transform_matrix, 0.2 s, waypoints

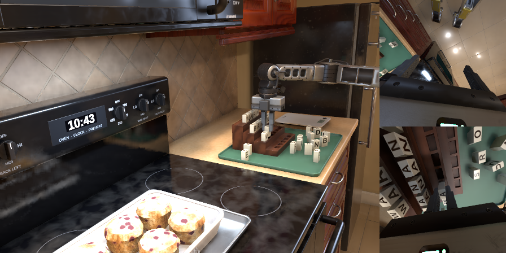R 450 -452 91, 0 0 -100, -66 75 0, 15. L 280 -12 276, 0 0 -100, 0 100 0, 110. Camera 1006 612 470, -22 -93 -29, -97 25 -6
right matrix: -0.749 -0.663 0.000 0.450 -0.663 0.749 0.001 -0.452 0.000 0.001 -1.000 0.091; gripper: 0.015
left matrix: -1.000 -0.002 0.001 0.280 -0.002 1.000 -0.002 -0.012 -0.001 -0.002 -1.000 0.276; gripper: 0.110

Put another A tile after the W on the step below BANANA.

right matrix: -0.748 -0.664 0.000 0.450 -0.664 0.748 0.001 -0.453 0.000 0.001 -1.000 0.090; gripper: 0.000
left matrix: -1.000 -0.003 0.000 0.280 -0.003 1.000 -0.002 -0.011 0.000 -0.002 -1.000 0.276
